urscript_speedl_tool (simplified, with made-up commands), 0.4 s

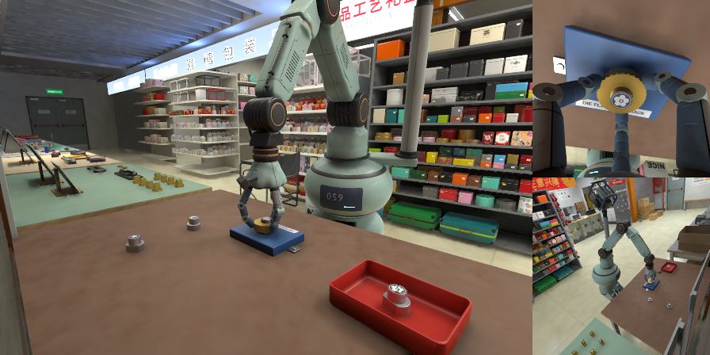R -3 235 617, 0 100 0, -49 0 87, 51, tips 0 -33 146, 29 17 146, -28 17 146. Base. Camera 280, 0 20 98, 100 1 0

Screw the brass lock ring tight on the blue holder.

speedl(in_tool([0.001, 0.000, 0.001, 0.00, 0.00, 1.93]), a=5)
rq_move(190)
set_thumb([0.000, -0.030, 0.014])
set_index([0.037, 0.020, 0.024])
set_middle([-0.038, 0.021, 0.025])
set_base([0.000, 0.000, 0.000])
